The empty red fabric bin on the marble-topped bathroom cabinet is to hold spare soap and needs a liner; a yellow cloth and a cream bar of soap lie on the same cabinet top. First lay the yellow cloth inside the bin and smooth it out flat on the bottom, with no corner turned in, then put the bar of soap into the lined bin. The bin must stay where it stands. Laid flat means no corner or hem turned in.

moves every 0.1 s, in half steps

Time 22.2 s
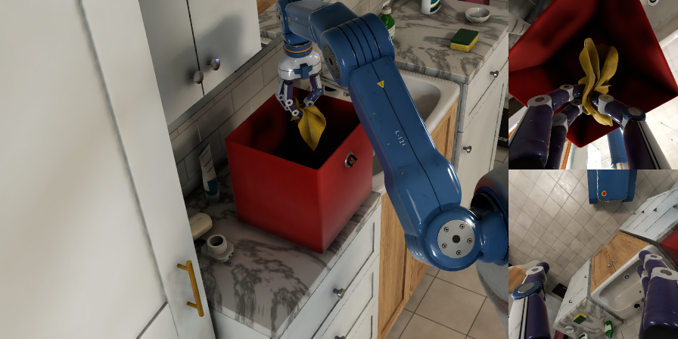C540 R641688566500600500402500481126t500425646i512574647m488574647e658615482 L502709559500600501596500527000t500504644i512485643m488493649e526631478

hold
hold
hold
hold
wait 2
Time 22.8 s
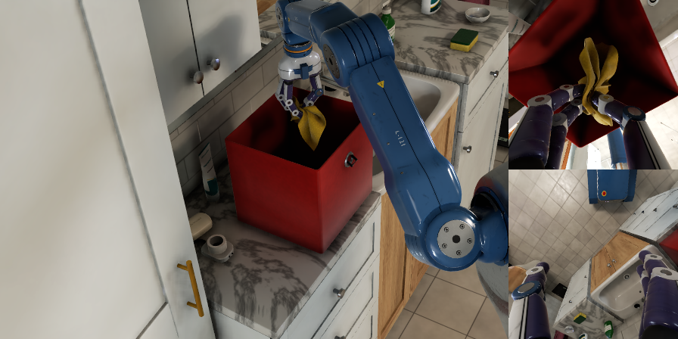C540 R641688566500600500402500481126t500425646i512574647m488574647e658615482 L502709559500600501596500527000t500504644i512485643m488493649e526631477

L502524489501500502500
L502550486502500503500
L503578483504498502500
L504594482505498504500
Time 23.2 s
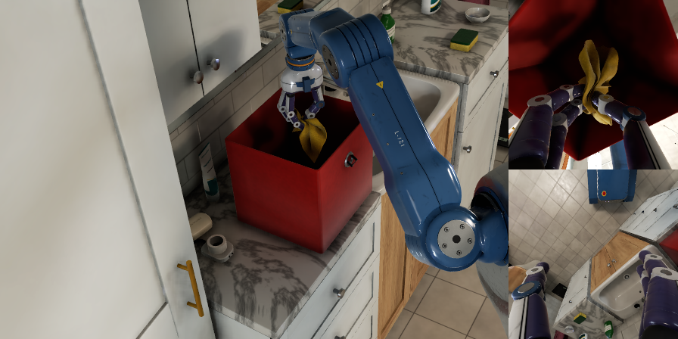C540 R641688566500600500402500481126t500425646i512574647m488574647e658615482 L503719558499600502596500527000t500504644i512485643m488493649e525632478

L507608478505500504500
L507606478505500504500
L505610477505498504500
L504604478505498504500
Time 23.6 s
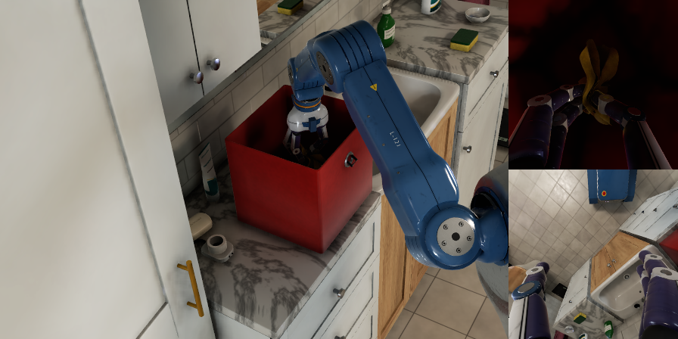C540 R641688566500600500402500481126t500425646i512574647m488574647e658615482 L504742555496600506596502527000t500504644i512485643m488493649e523637481

L501592484506498505500
L499572496508498504500
L494552509511500505500
L491542521513500505500
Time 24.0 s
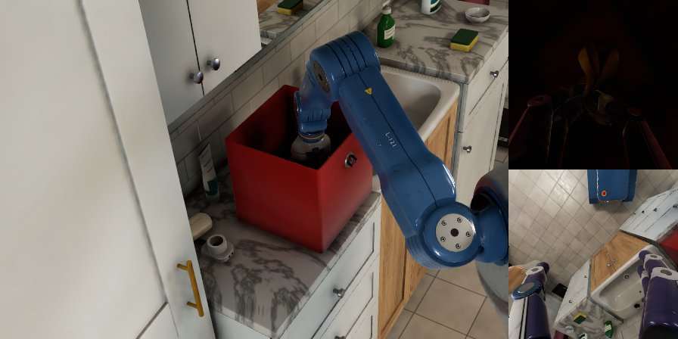C540 R641688566500600500402500481126t500425646i512574647m488574647e658615482 L504760555494599511596503528000t500504644i512485643m488493649e522644487

L488536528513500505500
L488536528513500505500
L490532524512500504500
L493526517510500503500
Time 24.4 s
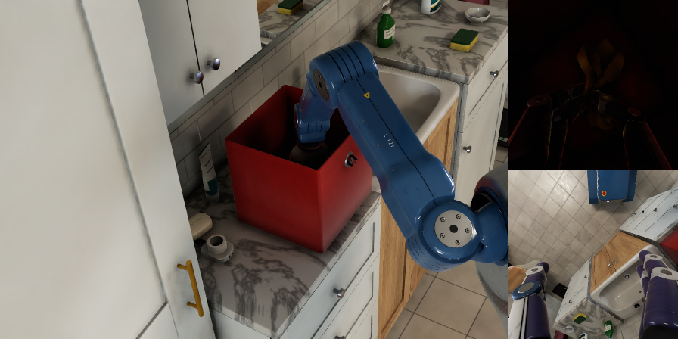C540 R641688566500600500402500481126t500425646i512574647m488574647e658615482 L502768562491598520596503528000t500504644i512485643m488493649e522651491

L495518503501500502500
L500508490492500499500
L503504483488498496500
L504504482485498496500
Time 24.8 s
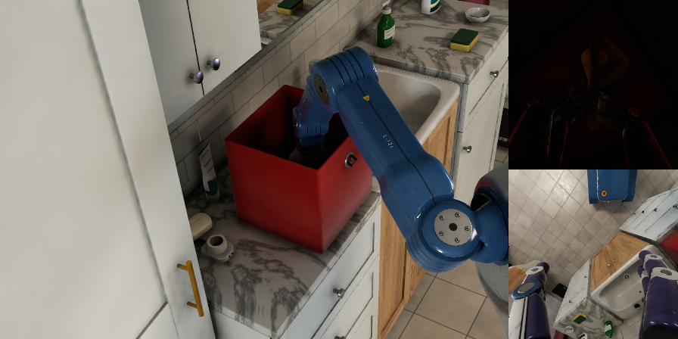C540 R641688566500600500402500481126t500425646i512574647m488574647e658615482 L502771562492598516596503528000t500504644i512485643m488493649e522654493

L503506480484500494500
L503506480484500494500
L503506480482498496500
L503506480483498497500
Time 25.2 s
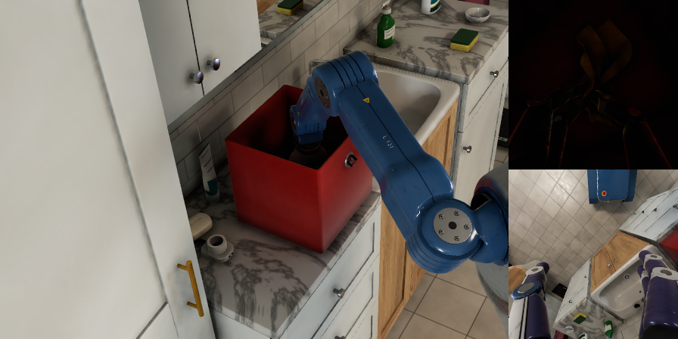C540 R641688566500600500402500481126t500425646i512574647m488574647e658615482 L503773559496600503596503528000t500504644i512485643m488493649e523657495

L503508483486500498500
L500510490490500497500
L497516500499500498500
L494516509507500503500
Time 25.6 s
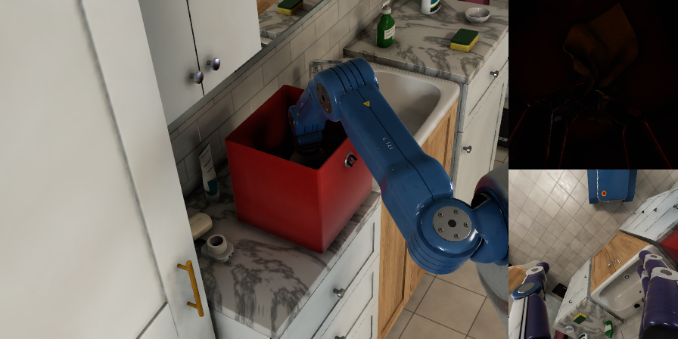C540 R641688566500600500402500481126t500425646i512574647m488574647e658615482 L503776558498600497596503527000t500504644i512485643m488493649e523662497

L495510506
hold
hold
hold
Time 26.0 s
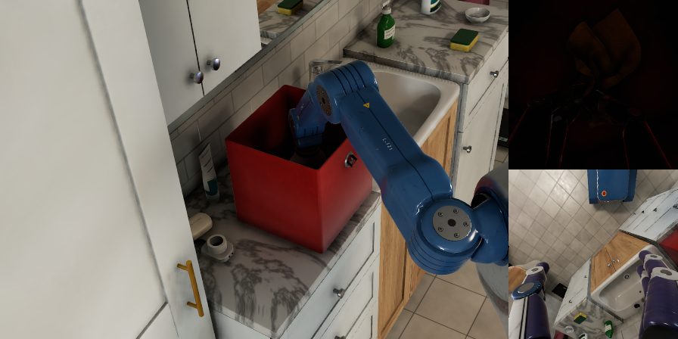C540 R641688566500600500402500481126t500425646i512574647m488574647e658615482 L502777560497600499596503527000t500504644i512485643m488493649e523663498

hold
hold
L499498496
hold
L499500496
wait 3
L499504496
L499506496
L499508496
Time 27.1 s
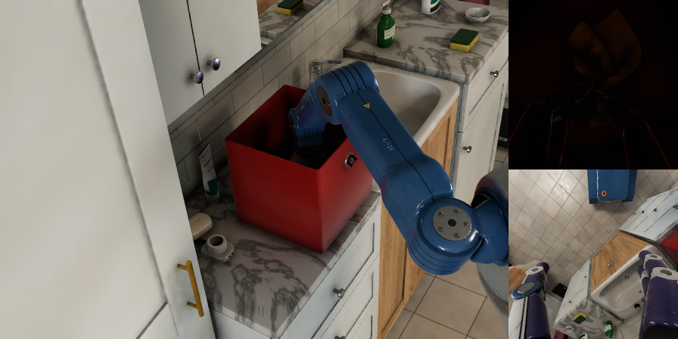C540 R641688566500600500402500481126t500425646i512574647m488574647e658615482 L503777560497600499596503527000t500504644i512485643m488493649e523664498

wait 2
Lt500474483m500528484
L498508494t500485491i500503500m500518490
L498508494502498499500t500509499i500493502m500494497
L497508495500498497500t500526501i500486503m500483498
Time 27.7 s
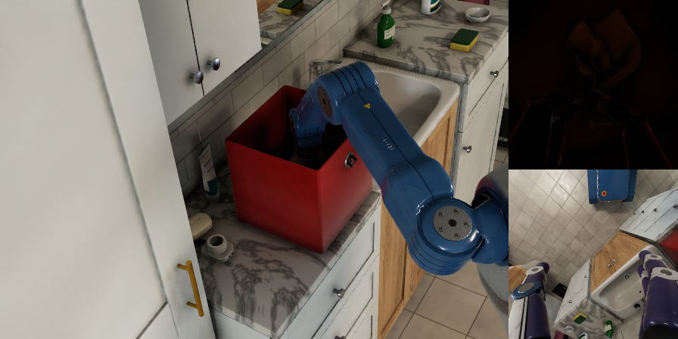C540 R641688566500600500402500481126t500425646i512574647m488574647e658615482 L503778560497600500596503528000t500505643i512483644m488492648e523664498

L497506495500500497500t500529502i500485503m500476499
Lt500528502i500490502m500474500
Lt500522501i500493501m500480499
L500504493t500517501i500495501m500490500
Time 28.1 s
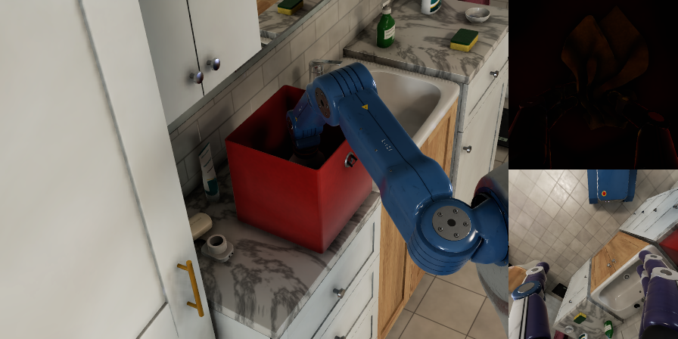C540 R641688566500600500402500481126t500425646i512574647m488574647e658615482 L502778560499600500596501527047t500533644i512471646m488467646e523664498

Lt500507501i500498501m500499501
Lt500499501i500500501m500504501
Lt500501501i500495501m500500501
L497504492t500510501i500484501m500489501
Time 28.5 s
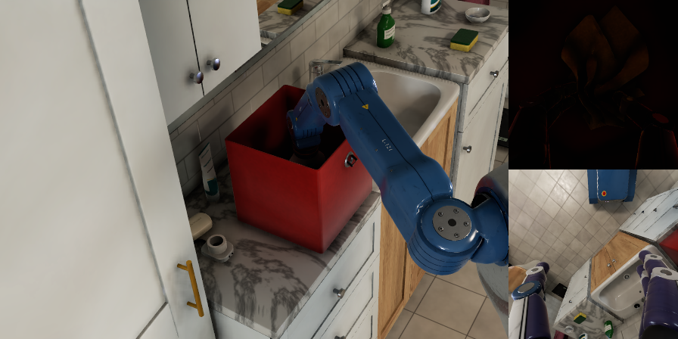C540 R641688566500600500402500481126t500425646i512574647m488574647e658615482 L502778560499600500596501527052t500538645i512471646m488466647e523664498

L497506492500498500500t500516500i500477500m500482500
L497506492t500517500i500477500m500482499
Lt500514500i500480499m500485499
Lt500509500i500483499m500490499
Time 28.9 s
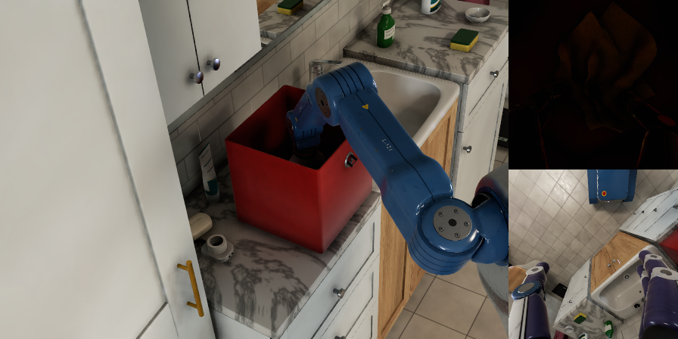C540 R641688566500600500402500481126t500425646i512574647m488574647e658615482 L502778560499600500596501528087t500553645i512451647m488447646e522664498

Lt500507500i500487499m500498500
L498504494t500506499i500493499m500502500
Lt500511499m500498501
L501506494t500524496i500489500m500484500
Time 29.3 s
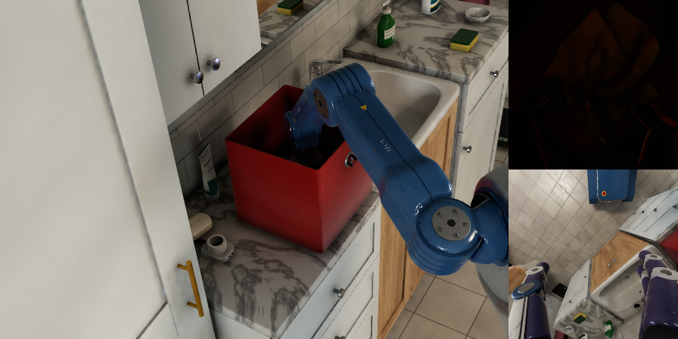C540 R641688566500600500402500481126t500425646i512574647m488574647e658615482 L502778560499600500596500528100t500559645i512439646m488444646e522664498

L499508496t500523497i500488501m500479500
L497510495500500500500t500513498m500480498
L495506493t500503500m500490498
Lt500497502i500497500m500500499
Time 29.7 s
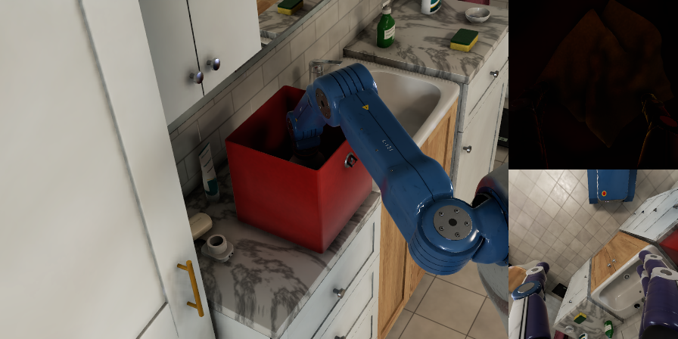C540 R641688566500600500402500481126t500425646i512574647m488574647e658615482 L502779560498600500596502528126t500580643i512429647m488422645e522665498

Lt500495503m500504501
Lt500494503m500505501
Lt500493503i500497499
L494508492t500498500i500491497m500496498
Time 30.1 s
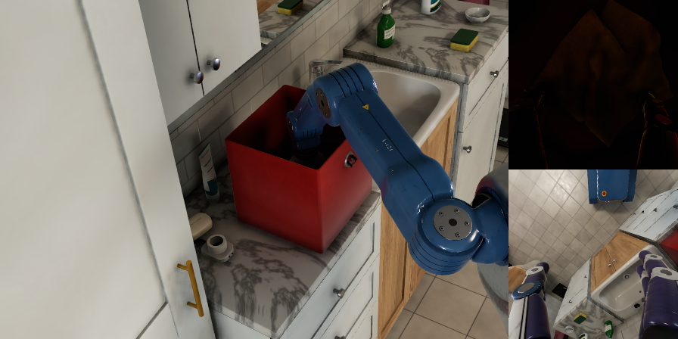C540 R641688566500600500402500481126t500425646i512574647m488574647e658615482 L502779560499600501596501528126t500578644i512427647m488427646e522664498

L494514492t500503497i500486493m500491495
L495518493i500486492
L497516492i500489494m500494497
Lt500499501i500494496m500496498
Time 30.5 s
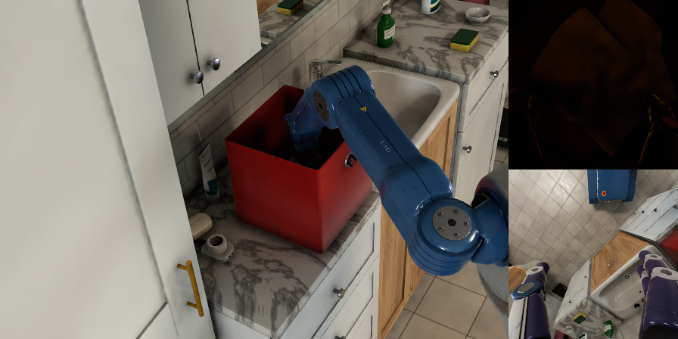C540 R641688566500600500402500481126t500425646i512574647m488574647e658615482 L502780560500600501596500528126t500582640i512412639m488419642e522666498

Lt500497502m500496498
Lt500496502i500503501m500496498
L498512494t500501499i500501499m500491494
L497516492t500507495i500496496m500485490
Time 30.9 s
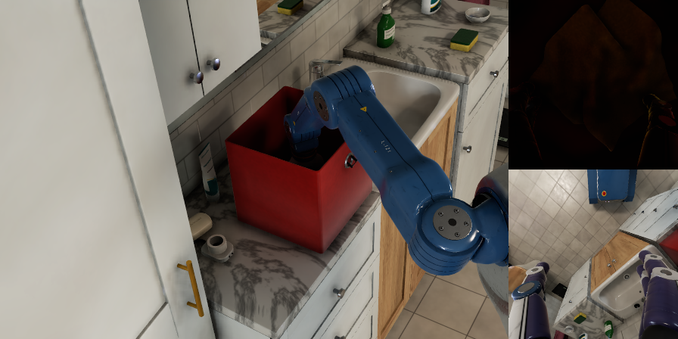C540 R641688566500600500402500481126t500425646i512574647m488574647e658615482 L502780560501600501596499528126t500582640i512412638m488415639e522666498

L497520492498500504500t500508494m500485489
L498518494t500508495i500495496m500493494
Lt500505497m500501500
Lt500504498i500502501m500501501
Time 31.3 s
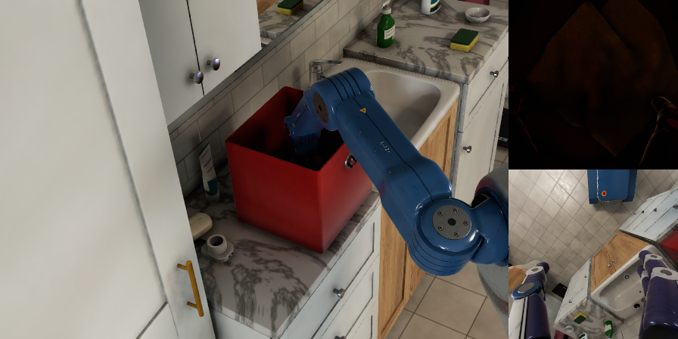C540 R641688566500600500402500481126t500425646i512574647m488574647e658615482 L501781560500600501596500528126t500591634i512408634m488408634e522667498

Lt500499501i500505503m500503502
Lt500495504i500508505m500506504
L501514494t500497502i500504503m500503502
L501518494t500503498i500497499m500496498
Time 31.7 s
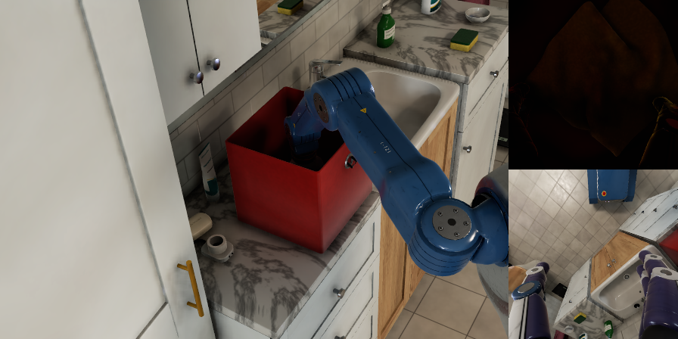C540 R641688565500600500402500481126t500425646i512574647m488574647e658615482 L501781560500600501596500528126t500592633i512408635m488408635e522667498

Lt500508494i500492496m500491495
L498518494t500509493i500491495m500491494
Lt500508494i500493495m500492495
Lt500505496i500496497m500495496
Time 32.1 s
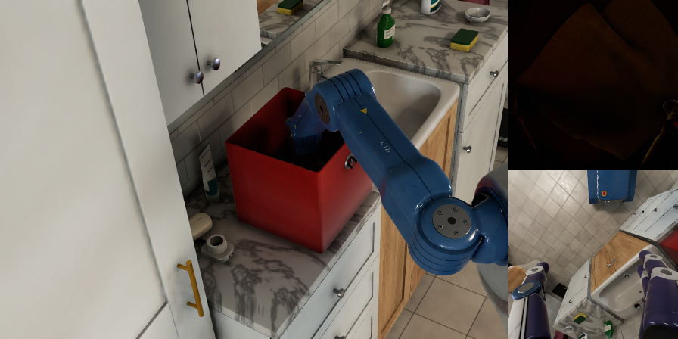C540 R641688566500600500402500481126t500425646i512574647m488574647e658615482 L501783560499600500596501528126t500602625i512398629m488398629e522668499

hold
L498488494m500501500
L500472493t500500499
L499448496t500497503i500503503m500502502
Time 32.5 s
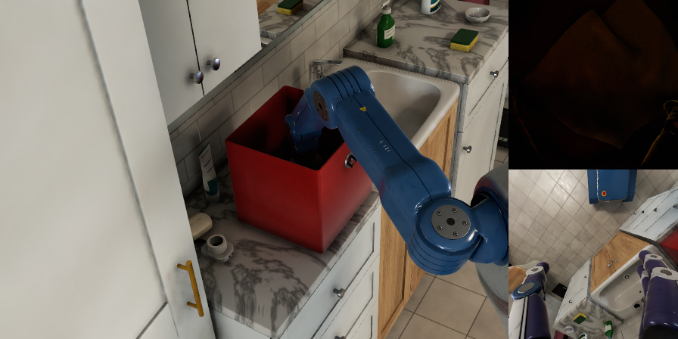C540 R641688566500600500402500481126t500425646i512574647m488574647e658615482 L501780560499600500596501528126t500601626i512397628m488400630e522666498

L500424493499500498500t500499500i500502501m500499499
L499404491i500502501
L497400492
L497398495t500501500
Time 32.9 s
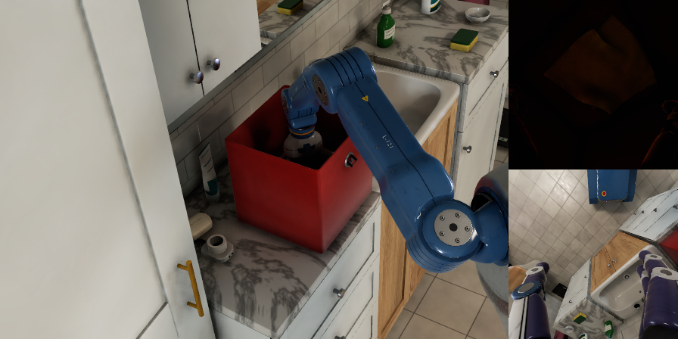C540 R641688566500600500402500481126t500425646i512574647m488574647e658615482 L501760560500600500596500528126t500600626i512400630m488400630e522654493

L497400495
L497400492
L497398492
L497400492
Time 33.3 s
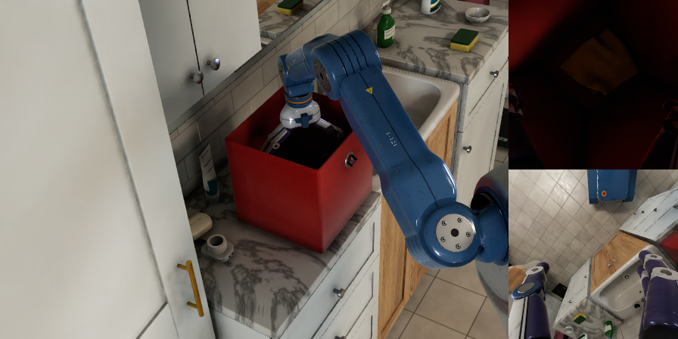C540 R641688566500600500402500481126t500425646i512574647m488574647e658615482 L501738559500600500596500528126t500601627i512400630m488400630e522642486

L497400492
L498404494
L498408494
L500426493
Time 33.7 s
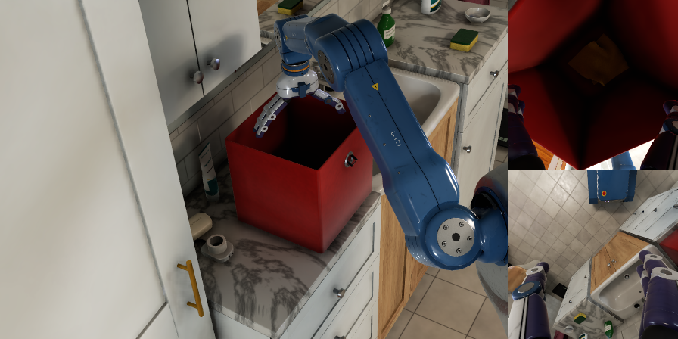C540 R641688566500600500402500481126t500425646i512574647m488574647e658615482 L500718559500600500596500528126t500601627i512400630m488400630e524635480

L500446493
L498468494
hold
hold
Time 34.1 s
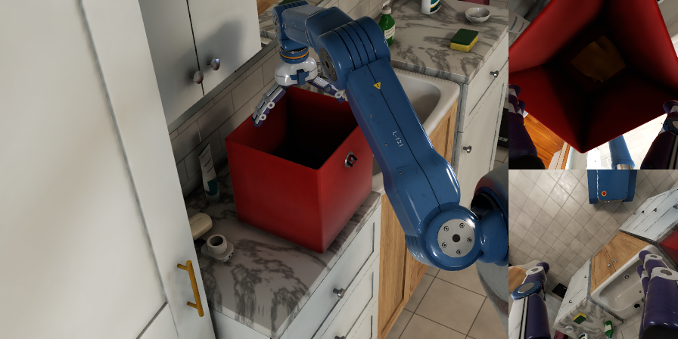C540 R641688566500600500402500481126t500425646i512574647m488574647e658615482 L500713559500600500596500528126t500601627i512400630m488400630e525633479

hold
L501508494500508500500t500488510i500513508m500513508
L504518495500518500500
L502530496500528500500t500487510i500512508m500512508
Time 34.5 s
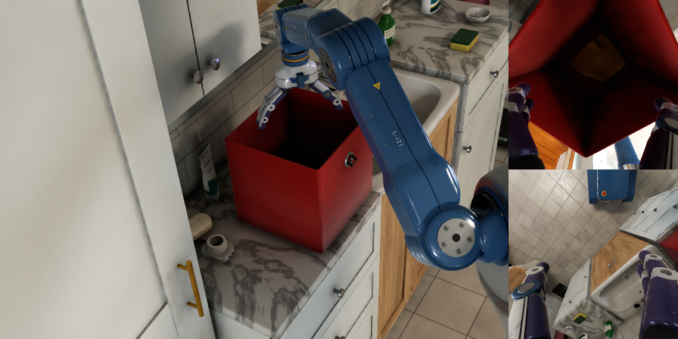C540 R641688566500600500402500481126t500425646i512574647m488574647e658615482 L501716559500600500598500519126t500591635i512411637m488411637e525634479

L503538498500534500500i500507504m500507504
L503544498500536500500t500495504i500505504m500505504
L503544498501538502500t500496503i500505503m500505503
L503542498501538502500t500498501i500501501m500501501
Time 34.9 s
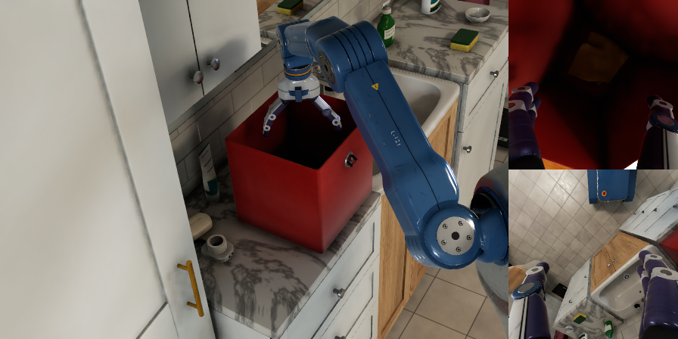C540 R641688566500600500402500481126t500425646i512574647m488574647e658615482 L501725560500600500600500491126t500585640i512417641m488417641e525637482

L503542498500538500500t500489505i500509504m500509504
L503540498500538500500t500496502i500503501m500503501
L503542498503538500500t500491504i500507503m500507503
L503544498502540499500t500487505i500510504m500510504
